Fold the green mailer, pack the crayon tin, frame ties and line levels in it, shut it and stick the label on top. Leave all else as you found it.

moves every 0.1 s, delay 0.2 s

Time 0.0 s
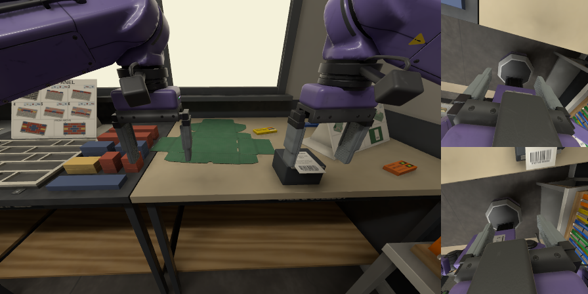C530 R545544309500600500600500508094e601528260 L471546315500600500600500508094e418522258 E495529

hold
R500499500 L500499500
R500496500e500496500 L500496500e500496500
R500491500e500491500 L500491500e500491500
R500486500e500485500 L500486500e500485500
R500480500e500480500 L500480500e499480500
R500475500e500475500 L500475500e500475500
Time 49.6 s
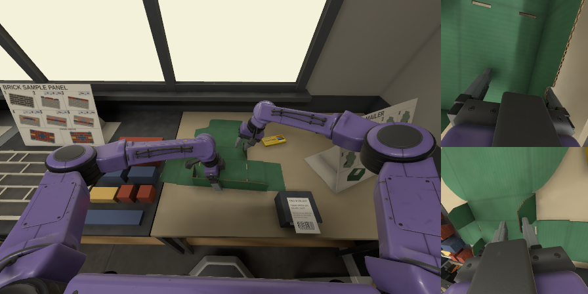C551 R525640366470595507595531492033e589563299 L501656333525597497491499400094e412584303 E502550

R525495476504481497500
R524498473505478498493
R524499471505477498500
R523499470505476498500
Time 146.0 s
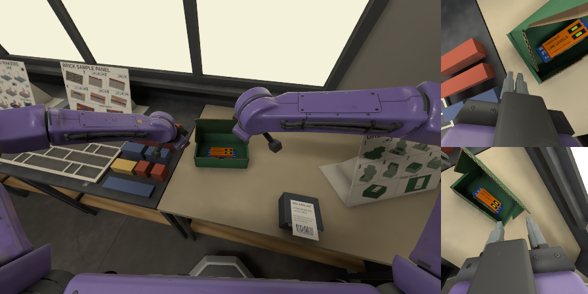C551 R521593346504579561558449563049e596537282 L463630362515588546565526429009e398545287 E502550

R470487511495478487500 L502502515495525500500
R469493512496478487500e471505516 L504503515497525498500
R469499513497478487500e471509518 L506503515499525497500
R470504513498479487500 L507504514501525496500
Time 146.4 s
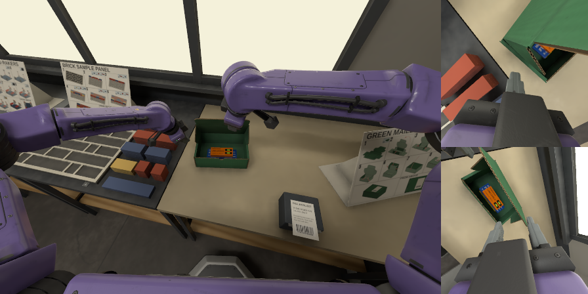C551 R513586349503584555534448578052e588535286 L464630366523591534544521413000e398551290 E502550

R478505510499484491500 L509503513503525495500
R487504505 L509504512504524494500
L510503511506524493500
L510503510507522493500e499528505
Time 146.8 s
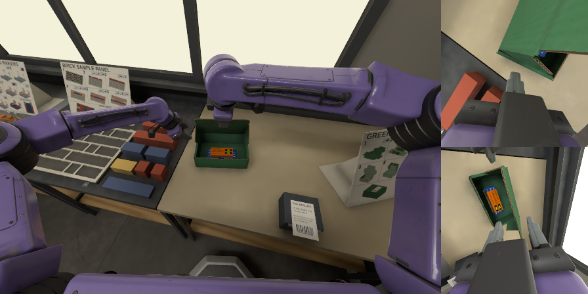C551 R503587353503585552508448585052e579538291 L466632371534590525519519404000e398558293 E502550

L507502507506516495500e499520503
hold
hold
R500499500
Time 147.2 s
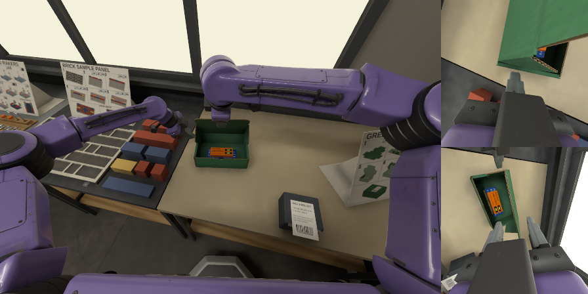C551 R502587353502585553505447585052e578538291 L469632374546586521498524403000e398566295 E502550

L501500500
hold
R500503502 L502502501
R500517509502500499500 L507508502500499501500
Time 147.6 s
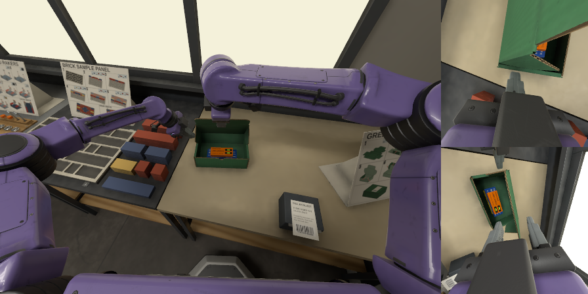C551 R502587353502585553505447585052e578538291 L469632375547586521495526404000e398567295 E502550

R501532517504499499495 L512516504500499503500
R501537520e499520511 L512519504
R501531519503499500460 L507518503500499503500
R501520512501500500460 L503515501
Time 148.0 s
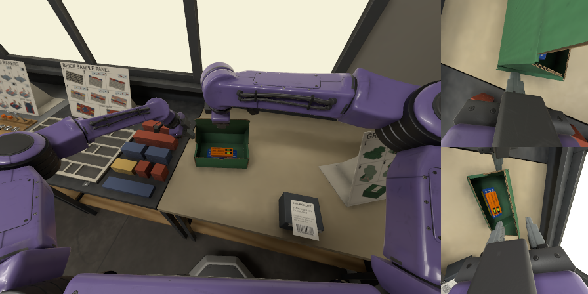C551 R502592356502584555504445584047e578540293 L471635375546586521495526404000e400567296 E502550

R500510505502500500483 L501512500
R499506499508500500500 L501510499
R499508497515500500500 L501510499
R499509496521500500500e505496497
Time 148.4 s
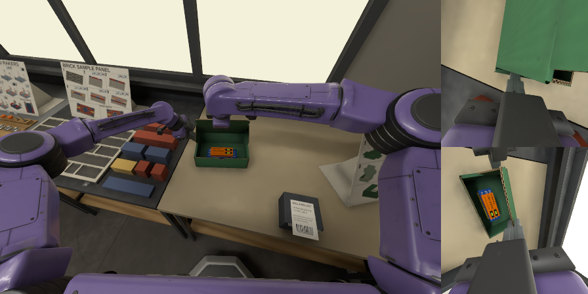C551 R502598360502582557504443582002e577544295 L472638377545587522496527404000e402568298 E502550

R499510496525500499500e502497498
R499510496526500499500
R499510497526500499500
R499510497526500499500
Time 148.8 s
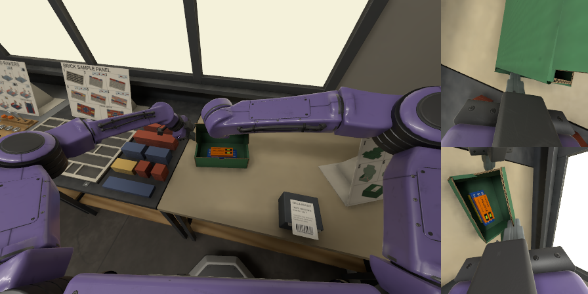C551 R502600358503568573503427568002e579543295 L472639377545586523496527404000e402569299 E502550

R500511498527500499500e484504506
R500511499527500499500e481508508
R500511499527500499500e478512510
R500511500526500499500e476514510
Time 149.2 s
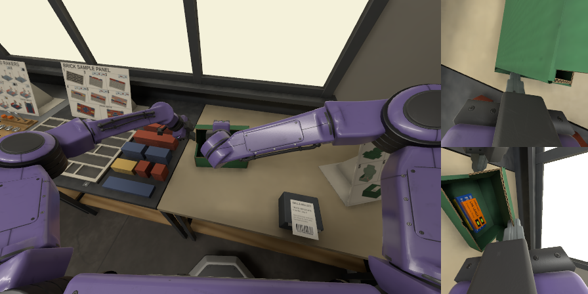C551 R502603356503545589502410545002e576543295 L473639377545586522496527404000e402569298 E502550

R500511500526500499500e474519511
R500511501526500499500e475525512
R499511501526500499500
R499511502526500499500
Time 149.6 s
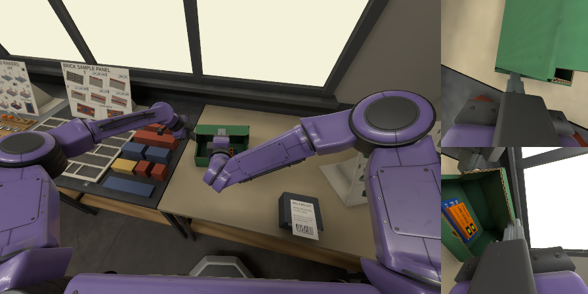C551 R502606355504517598501401517002e569547298 L473639377545586522496527404000e402569298 E502550

R499511502525500499500
R499511503525500499500
R499511503525500499500
R499511504526500499500
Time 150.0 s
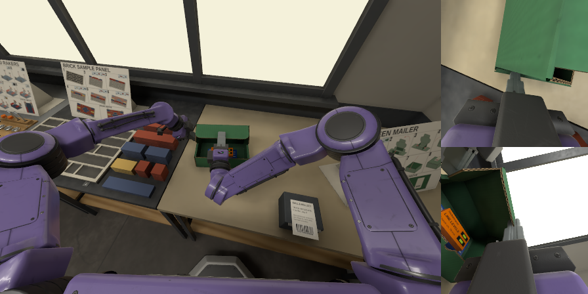C551 R502609355505488599500401488002e562557302 L472639376545586522496527404000e402569298 E502550

R499510504525499500500
R499508503518499500500
hold
hold
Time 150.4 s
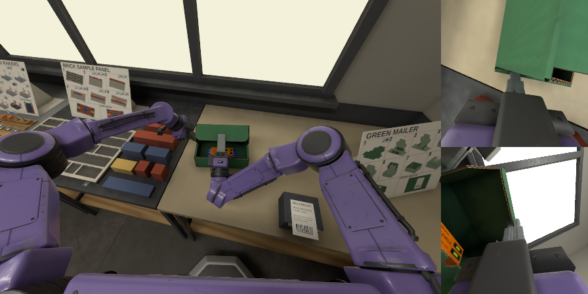C551 R502611356505461592498408461002e559571304 L472639376545586522496527404000e402569298 E502550

hold
hold
hold
R500506503496499500516
R501512504492498501526
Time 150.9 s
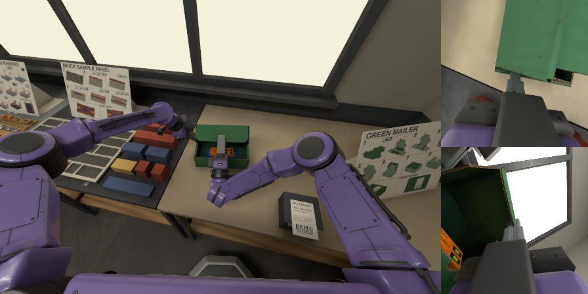C551 R502612356505457590498410457002e558576304 L472639377545586522496527404000e402569298 E502550

R501516504486498501500
R501517504482499501506
R501517502478499501500
R501516501475500501503e501470497
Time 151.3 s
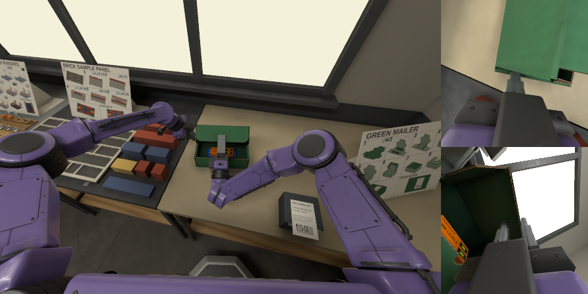C551 R502615357504464593499407464034e558574304 L473639377545586522496527404000e402569298 E502550

R501516499474500501500e504469496
R501515498473500500500e509471496
R501515497473500500500e510471495
R501513497473500501500
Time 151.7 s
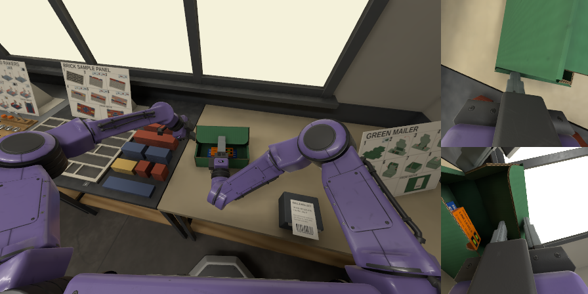C551 R502619356504488599500401488038e557565304 L473639377545586522496527404000e402569299 E502550

R501512496473500501500
R500511496473500501500
R500511496473500501500
R500513496473500501500
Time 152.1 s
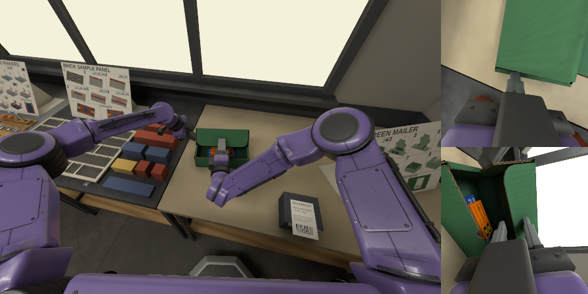C551 R502623354503516599501401516038e560557302 L473639377545586522496527404000e402569298 E502550

R500513495473500501500
R500515494475500501500e519494497
R500516493479500501500e516500499
R500518494484500501500e511502500
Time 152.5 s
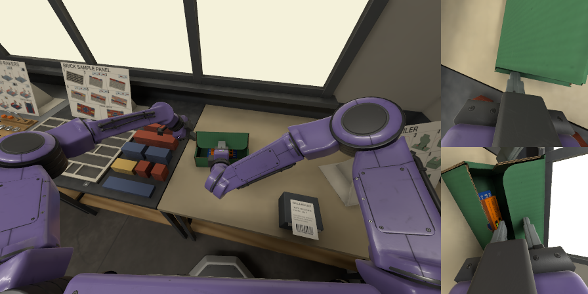C551 R502626352503542591501409542038e565551300 L473639377545586522496527404000e402569298 E502550

R500520494490500501500e504506502
R500521495494500501500
R500522495
R500522496
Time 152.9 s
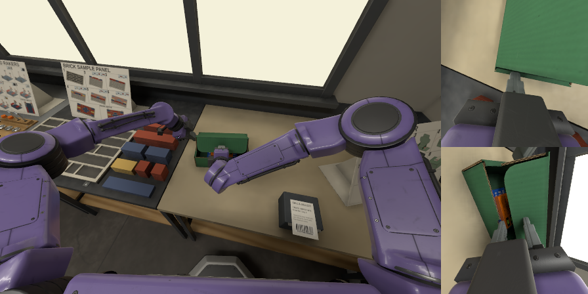C551 R502631349503556583502417556038e568551300 L473639377545586522496527404000e402569299 E502550

R500522496
R500522497
R500516498
hold
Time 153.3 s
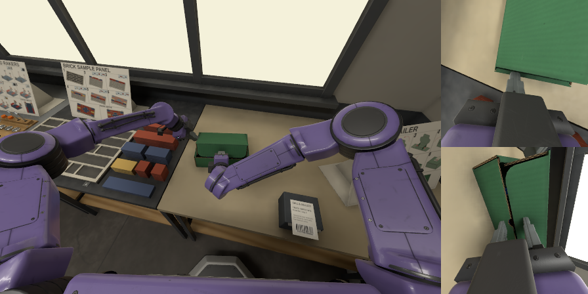C551 R502637347502557582502418557038e567553301 L473639377545586522496527404000e402569298 E502550

R501505502
hold
hold
hold
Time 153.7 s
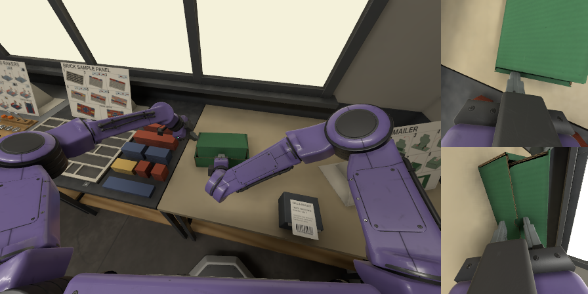C551 R502640346502557582502418557038e565555301 L473639377545586522496527404000e402569298 E502550

R500488491
R500474482499500500486e509483494
R500464486496500500500
R500462498492500500484
R501463510489500500500
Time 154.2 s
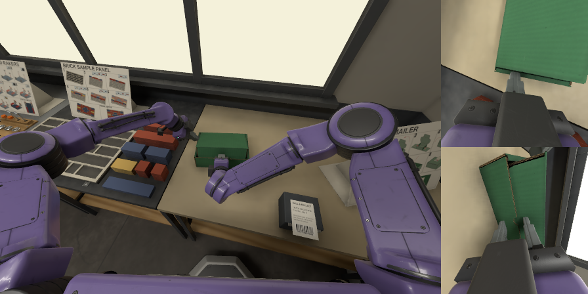C551 R502637343502557582502418557026e566553300 L473639376545586522496527404000e402569298 E502550

R501464517487500500490
R501466523487500500500e521488491
R500471529487500501500e517497495
R500488536486500501500e510509502
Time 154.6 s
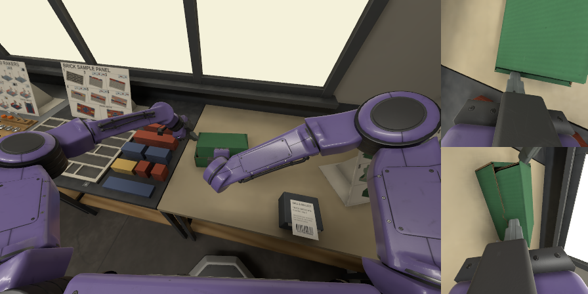C551 R502626344502565576502424565000e572546297 L473639376545586522496527404000e402569298 E502550

R501507539485500501500e503518507
R501528528486500500500e498523510
R500541514488500501500e495526511
R500545502e495525510
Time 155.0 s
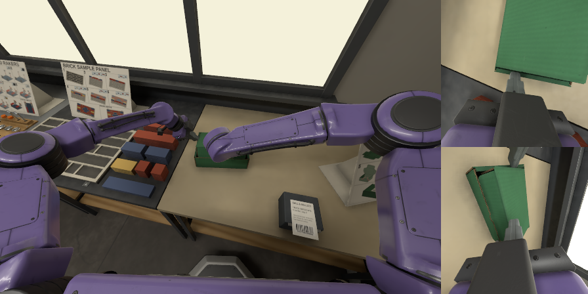C551 R502620353502575566503434575000e576547297 L473639376545586522496527404000e402569298 E502550

R500543497
R500535498
R500526500
R500516501
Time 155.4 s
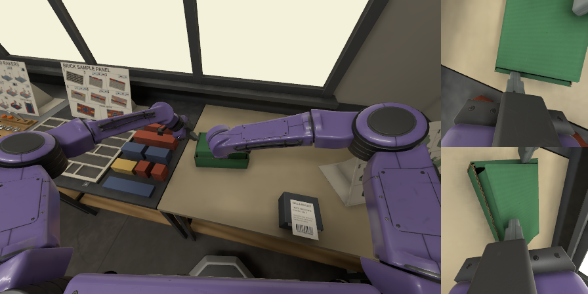C551 R502632356501582558503442582000e575554300 L473639377545586522496527404000e402569298 E502550

hold
hold
hold
hold
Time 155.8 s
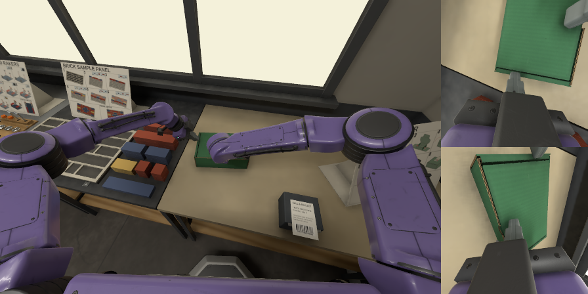C551 R502638356501582557503443582000e574557301 L473639376545586522496527404000e402569298 E502550

R500481501 L500497499
R501463501e507481493 L500484499
R500460501e507481493 L500471499
R500473499 L501462499
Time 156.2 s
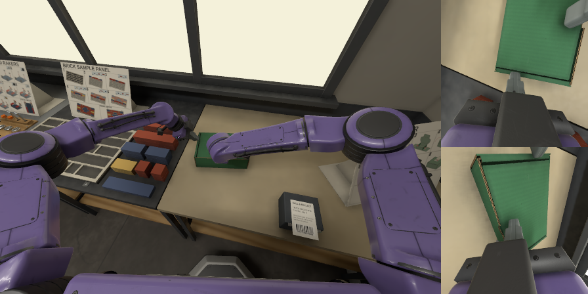C551 R502636355501582557503443582000e574557300 L473639376545587522496526404000e402568298 E502550

L501469499
L500482500
hold
hold
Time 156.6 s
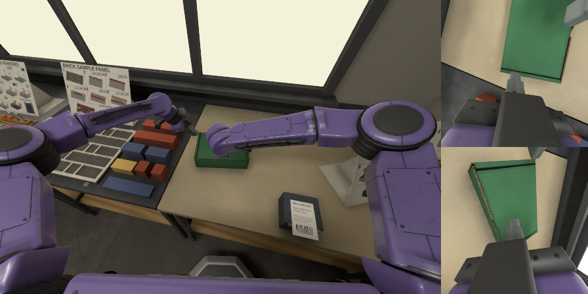C551 R502627355501582557503443582000e576552299 L473629376544587522496526404000e401564297 E502550

hold
hold
hold
hold
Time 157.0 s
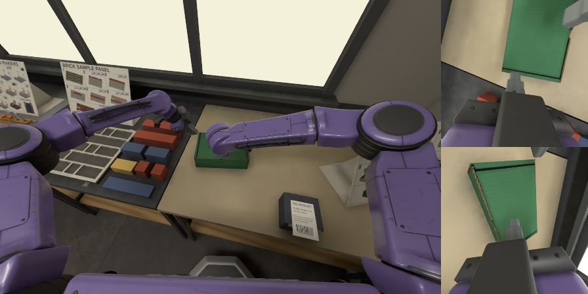C551 R502627355501582557503443582000e576552298 L473628376544587521496526404000e401563296 E502550

B497500497
B488500487
B474501471
R502498497 L502498497 B461502456
